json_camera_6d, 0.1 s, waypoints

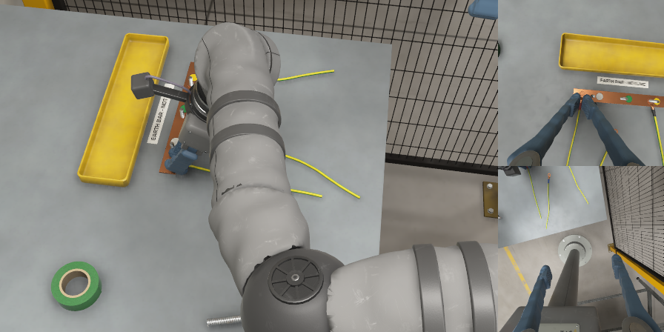R 280 -231 761, 2 55 83, 25 -81 53, 124. L -103 -9 958, -36 44 82, 23 -81 53, 4. Camera 807, -2 -55 -83
{"right": {"position": [0.280, -0.231, 0.761], "rotation": [-0.969, -0.194, 0.155, 0.247, -0.811, 0.530], "gripper": 0.124}, "left": {"position": [-0.103, -0.009, 0.958], "rotation": [-0.905, -0.380, -0.192, 0.230, -0.815, 0.533], "gripper": 0.004}}

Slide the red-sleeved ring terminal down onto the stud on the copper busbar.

{"right": {"position": [0.280, -0.231, 0.761], "rotation": [-0.969, -0.194, 0.155, 0.248, -0.811, 0.530], "gripper": 0.124}, "left": {"position": [-0.103, -0.013, 0.955], "rotation": [-0.908, -0.373, -0.189, 0.224, -0.817, 0.532], "gripper": 0.006}}
